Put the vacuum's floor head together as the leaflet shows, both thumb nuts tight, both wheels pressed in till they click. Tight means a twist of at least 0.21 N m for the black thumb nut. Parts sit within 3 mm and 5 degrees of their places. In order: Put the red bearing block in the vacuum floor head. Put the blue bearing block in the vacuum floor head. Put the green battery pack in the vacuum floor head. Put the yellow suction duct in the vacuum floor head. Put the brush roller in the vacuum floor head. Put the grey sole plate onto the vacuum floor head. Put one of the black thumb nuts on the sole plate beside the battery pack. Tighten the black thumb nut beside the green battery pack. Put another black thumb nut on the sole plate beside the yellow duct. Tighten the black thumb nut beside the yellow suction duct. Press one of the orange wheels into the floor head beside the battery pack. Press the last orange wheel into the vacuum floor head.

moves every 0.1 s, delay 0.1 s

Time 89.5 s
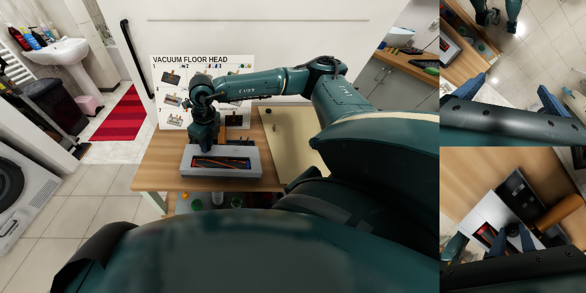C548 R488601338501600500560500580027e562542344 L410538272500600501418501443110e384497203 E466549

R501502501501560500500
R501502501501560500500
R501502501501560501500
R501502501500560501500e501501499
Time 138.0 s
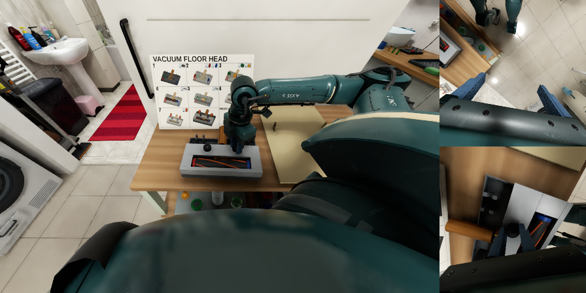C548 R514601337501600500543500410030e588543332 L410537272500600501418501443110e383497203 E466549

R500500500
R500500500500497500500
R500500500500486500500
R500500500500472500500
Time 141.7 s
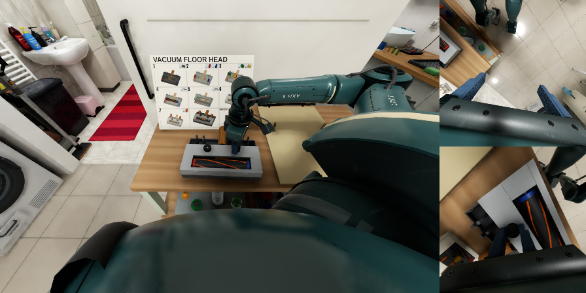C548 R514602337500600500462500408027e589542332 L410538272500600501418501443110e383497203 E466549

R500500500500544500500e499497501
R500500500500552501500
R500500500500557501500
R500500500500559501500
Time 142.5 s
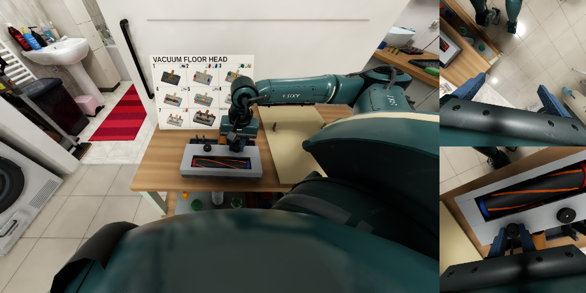C548 R514602337501600500402501522027e588543332 L410538272500600501418501443110e383497203 E466549

R500500500501559501500
R500500500501559501500
R500500500501558501500
R500500500501558501500e500498500
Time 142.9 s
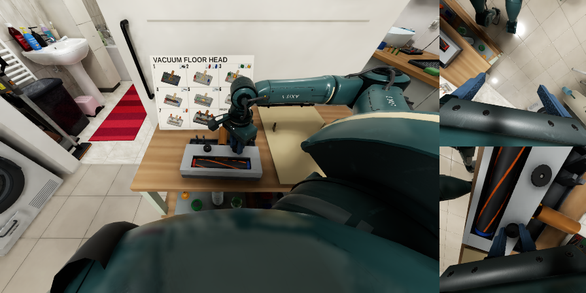C548 R514602337501600499460501592027e588543332 L410538272500600501418501443110e383497203 E466549

R500500500501559501500
R500500501501559501500
R500500501501559501500
R500500501501558501500
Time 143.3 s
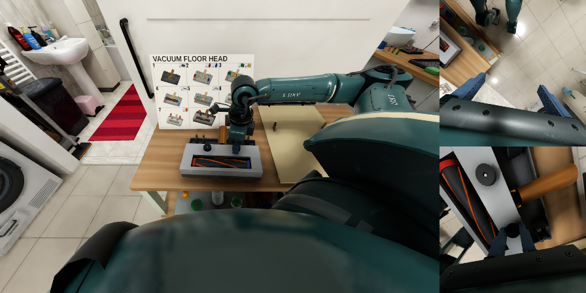C548 R514601337501600499531500595027e589542332 L411537272500600501418501443110e383497203 E466549

R500500501501558501500
R500501501501558500500
R500501501500559500500e501499500
R500501501500559500500
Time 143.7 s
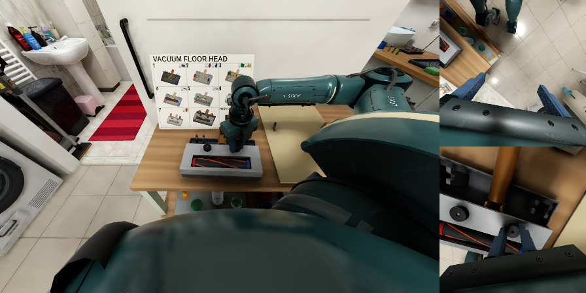C548 R514601337500600500591500541027e589543332 L410537272500600501418501443110e383497203 E466549

R500501501500559500500
R500501501500559501500
R500501501500558501500
R500501501500557501500e499498500
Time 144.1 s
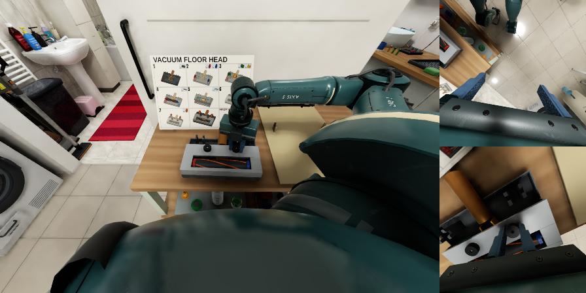C548 R514602337501600500591499459027e589544332 L410538272500600501418501443110e383497203 E466549

R500501501501549501500
R500501501501539501511
R500500501501522501500
R500500500500508500500
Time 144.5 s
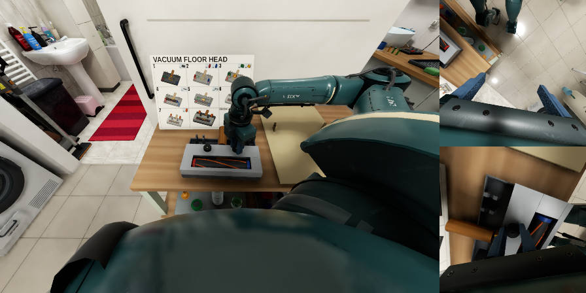C548 R514602337500600500544500410032e589543332 L410538272500600501418501443110e383497203 E466549

R500500499500501500500
R500500499500498500500
R500500500500486500500
R500500500500472500500
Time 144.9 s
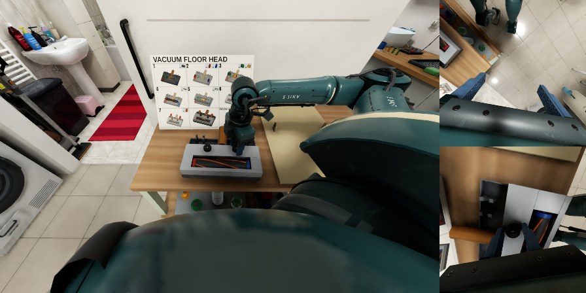C548 R514602337500600500538500407038e589543332 L410538272500600501418501443110e383497203 E466549

R500500500500457500500
R500500500500447500500
R500500500500443499500
R500500500500442499500
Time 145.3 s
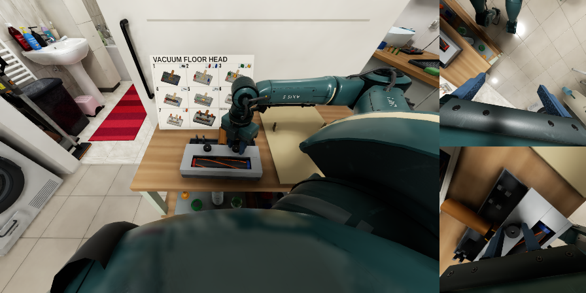C548 R514602337500600500581500441038e589544332 L410538272500600501418501443110e383497203 E466549

R500500500500442500500e501496500
R500500500500441500500
R500499500501441500500
R500500500501441500500
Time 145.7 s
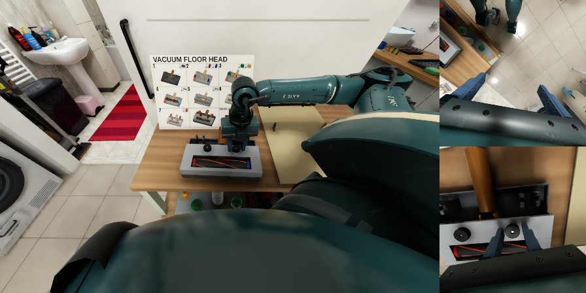C548 R514602337500600500598500520038e589543332 L410538272500600501418501443110e383497203 E466549

R500500500500442499500
R500500500500442499500
R499500500500441499500
R500500500500441500500e500497500
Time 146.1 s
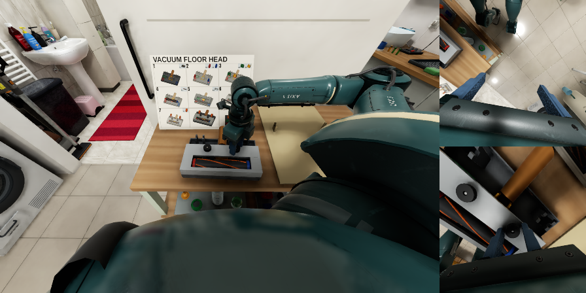C548 R514602337501600500551500586038e589543332 L410538272500600501418501443110e383497203 E466549

R500500500500442500500
R500499500500442500500
R500500500500441499500
R500500500500441499500
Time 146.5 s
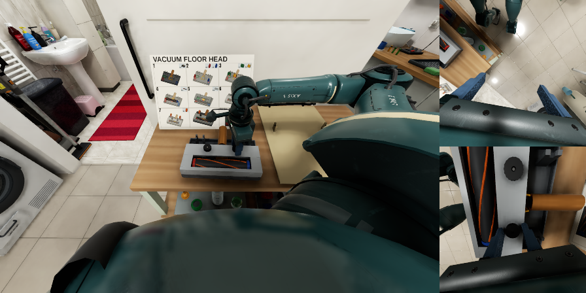C548 R514602337500600500460500592038e589542332 L410537272500600501418501443110e383497203 E466549

R500500500500442500500
R500500500500442500500e500496500
R500500500500441499500
R500500500500441499500
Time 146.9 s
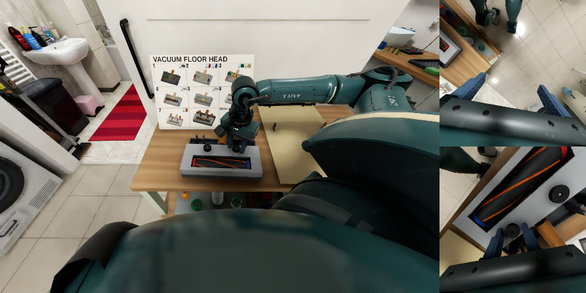C548 R514602337500600500409500542038e589542332 L410537272500600501418501443110e383497203 E466549

R500500500500442500500
R500500500500442500500
R500500500500442499500
R500500500500443499500
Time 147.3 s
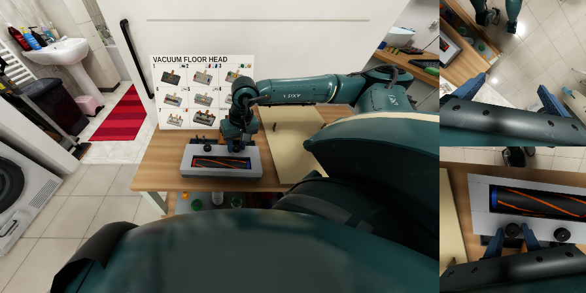C548 R514602337500600500408500461038e589542332 L410538272500600501418501443110e383497203 E466549

R500500501500451500500
R500500500500461500480
R500500500500478500500
R500500500500492500500
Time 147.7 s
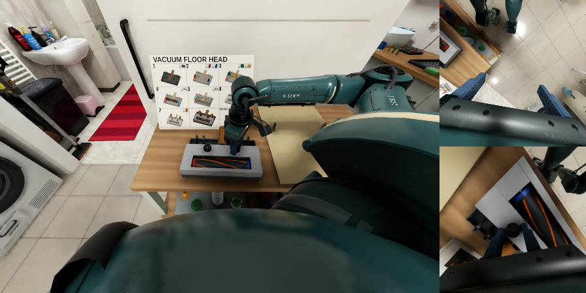C548 R514602337500600500456500410033e589542332 L410538272500600501418501443110e383497203 E466549

hold
hold
hold
R500500500500514500500
R500500500500529500500e499497501
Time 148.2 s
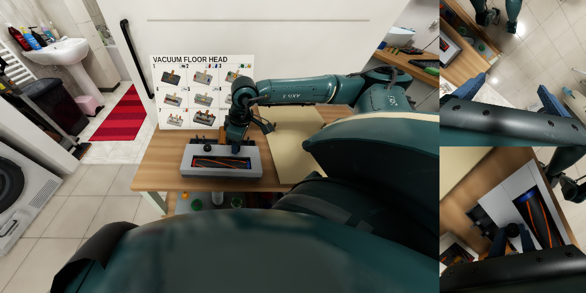C548 R514602337500600500462500407027e589542332 L410538272500600501418501443110e383497203 E466549

R500500500500544500500
R500500500500553500500
R500500500500557501500
R500500500500558501500
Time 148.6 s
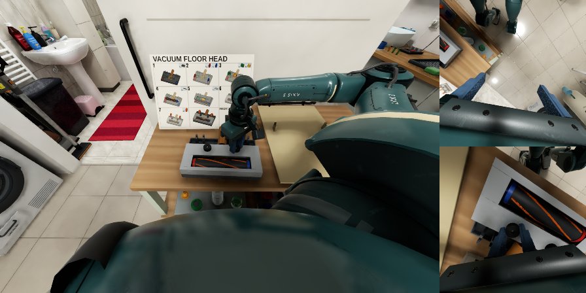C548 R514601337501600500418500442027e588542332 L410537272500600501418501443110e383497203 E466549

R500500500500559501500
R500500500500559501500
R500500500500559501500e501499499
R500501500500559501500
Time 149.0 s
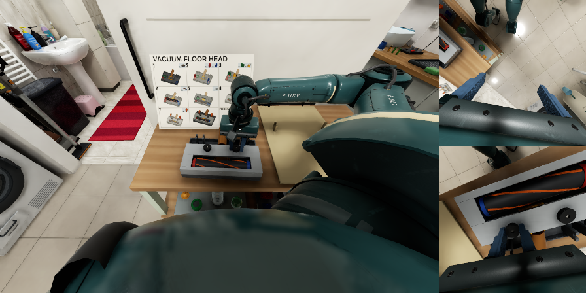C548 R514601337501600500402501521027e588542332 L410537272500600501418501443110e383497203 E466549

R500501500501558501500
R500501500501558501500
R500501500501558501500e500498500
R500501500501559501500
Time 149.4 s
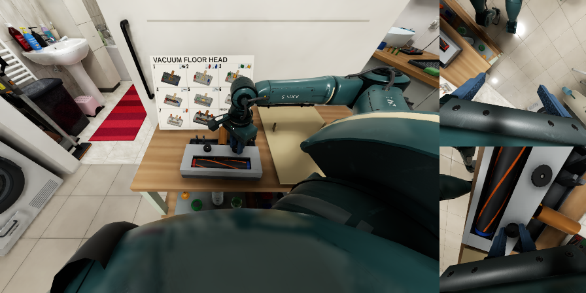C548 R514602337501600500450501587027e588543332 L410538272500600501418501443110e383497203 E466549

R499501500501559501500
R499501500501559501500
R499501500501558501500
R500501501501558501500
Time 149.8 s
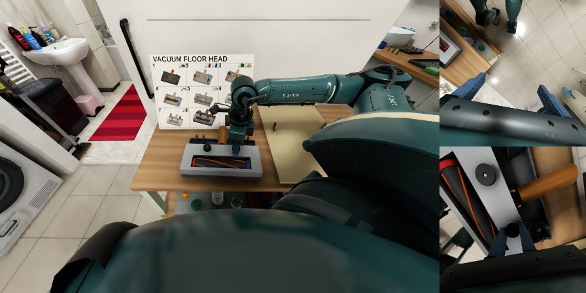C548 R514602337501600499531500595027e588542332 L410537272500600501418501443110e383497203 E466549

R500501501501558501500
R500501501501559501500e499497500
R500501501500559501500
R500501501500559501500
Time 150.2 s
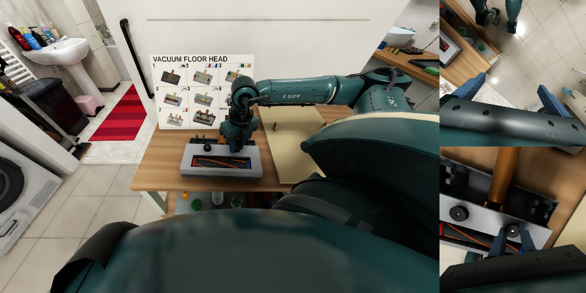C548 R514602337500600500591500541027e589543332 L410537272500600501418501443110e383497203 E466549

R500501501500558501500
R500501501500558501500
R500501501500559501500
R500501501500557501500
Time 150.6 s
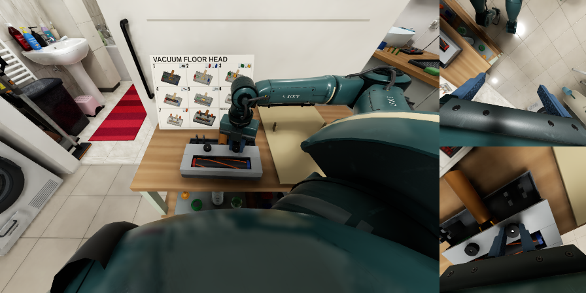C548 R514602337501600500592499460027e589543332 L410538272500600501418501443110e383497203 E466549

R500501501501549501500
R500501501501539501511
R500501501501523501500
R500500500
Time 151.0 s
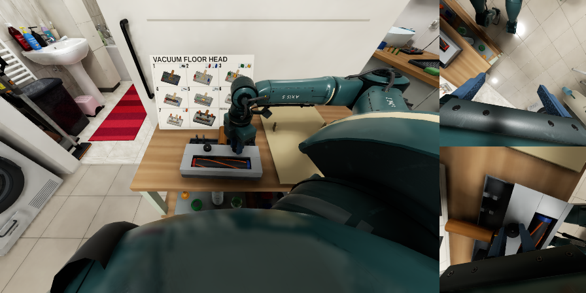C548 R514602337501600500544500410030e589544332 L410538272500600501418501443110e383497203 E466549

R500499499500501500500
R500499500500497500500
R500500500500486500500e501496500
R500500500500472500500
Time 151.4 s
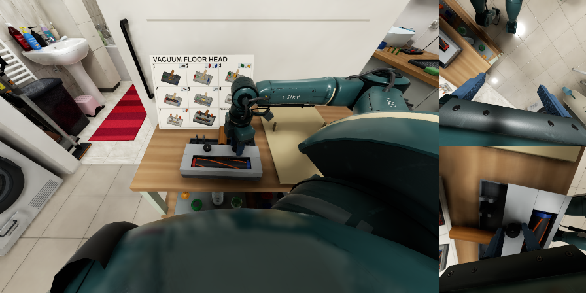C548 R514602337500600500538500407038e589544332 L410537272500600501418501443110e383497203 E466549

R500500500500457499500
R500500500500447499500
R500500500500442500500
R500500500500442500500
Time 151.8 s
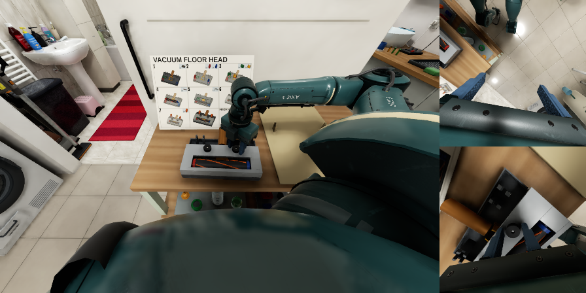C548 R514602337500600500587500450038e589544332 L410538272500600501418501443110e383497203 E466549

R500500500500442500500
R500500500500442499500e500498501
R500500500500441499500
R500500500501441500500
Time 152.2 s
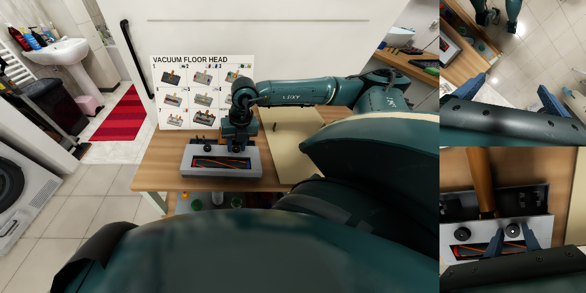C548 R514602337500600500598500520038e589543332 L410538272500600501418501443110e383497203 E466549

R500500500500442500500
R500500500500442500500
R500500500500441499500e499497501
R500500500500441499500
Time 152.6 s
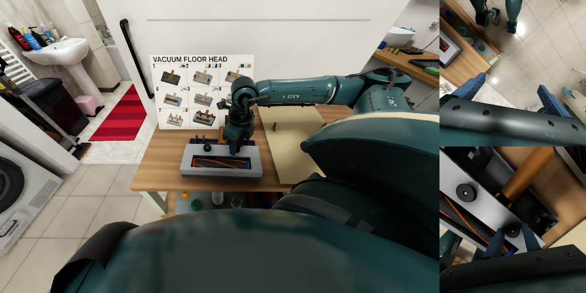C548 R514602337500600500551500586038e589543332 L410537272500600501418501443110e383497203 E466549

R500499500500442500500
R500500500500442500500
R500500500500442500500
R500500500500441500500
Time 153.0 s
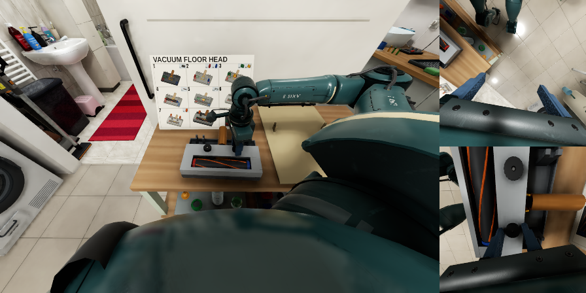C548 R514602337500600500470500595038e589543332 L410538272500600501418501443110e383497203 E466549

R500500500500441499500
R500500500500442499500e500497501
R500500500500442500500
R500500501500442500500
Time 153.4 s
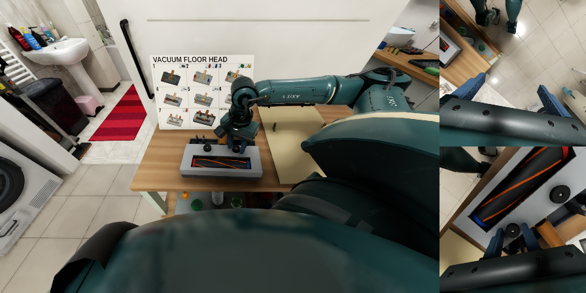C548 R514602337501600500405501532038e589542332 L410538272500600501418501443110e383497203 E466549

R500500500500442500500
R500500500500441499500
R500500500500441499500
R500500500500443500500e501497500
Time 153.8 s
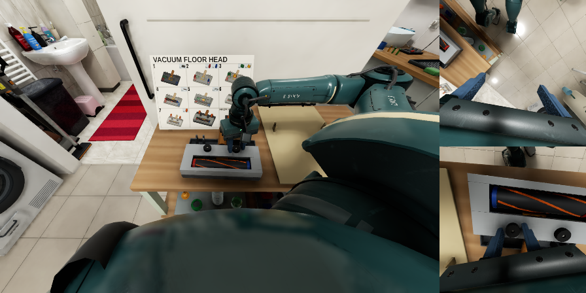C548 R514602337500600500408500460038e589543332 L410538272500600501418501443110e383497203 E466549

R500500500500451500500
R500500500501461500480
R500500500501478500500
R500500500500492500500
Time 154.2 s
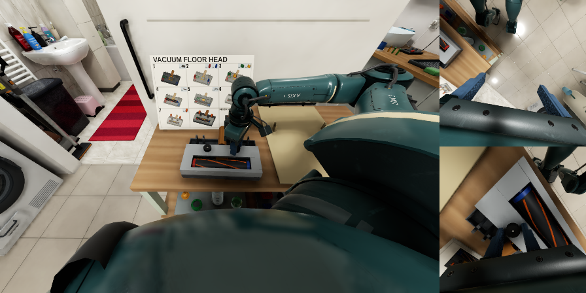C548 R514602337500600500456500410032e589542332 L410538272500600501418501443110e383497203 E466549

hold
hold
hold
R500500500500514500500
R500500500500529500500
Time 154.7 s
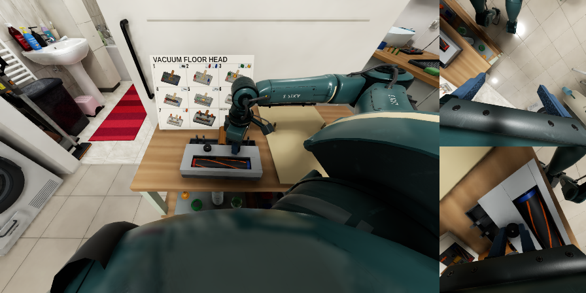C548 R514602337500600500462500407026e589542332 L410538272500600501418501443110e383497203 E466549

R500500500500544500500
R500500500500554500500
R500500500500560501500
R500500500500561501500e500498500
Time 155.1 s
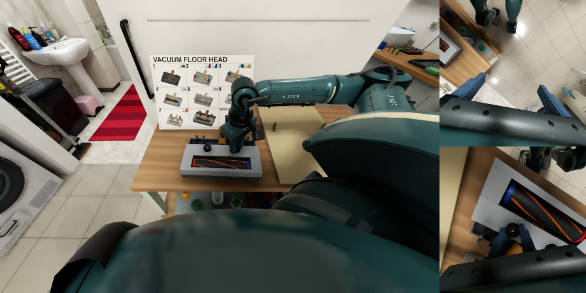C548 R514602337501600500418501442026e589543332 L410538272500600501418501443110e383497203 E466549

R500500500500561501500
R500500500500561501500
R500500500500561501500
R500500500500561502500
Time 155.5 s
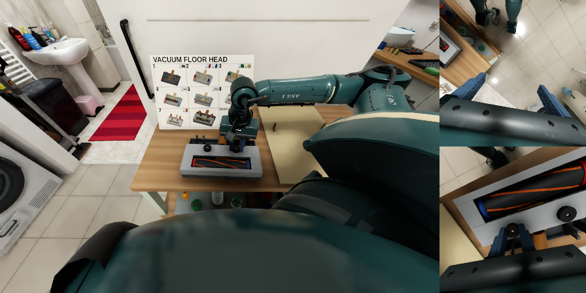C548 R514602337501600500407501536026e588543332 L410538272500600501418501443110e383497203 E466549

R500500500501561502500
R500500500501561501500e502499499
R500500500501561501500
R500500500501561501500
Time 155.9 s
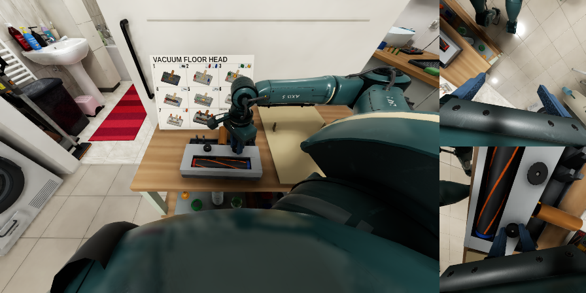C548 R514602337501600499457501590026e588543332 L410538272500600501418501443110e383497203 E466549

R500500500501562501500
R500500500501559501500e500497500
R500500500501549501500
R500500500500537500500
